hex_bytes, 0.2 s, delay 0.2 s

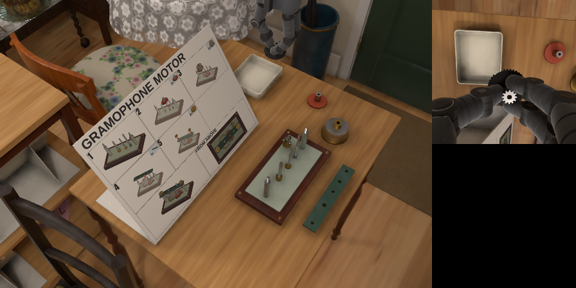R 118 705 816, 0 100 -2, 80 -1 -60, 0, tips 0 -11 176, 15 11 179, -15 10 178. Base. Camera 882, -3 81 58, 100 4 0

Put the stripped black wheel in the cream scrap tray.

84C71A98B800800800FFF8008008008008008008008008007FF8007FD
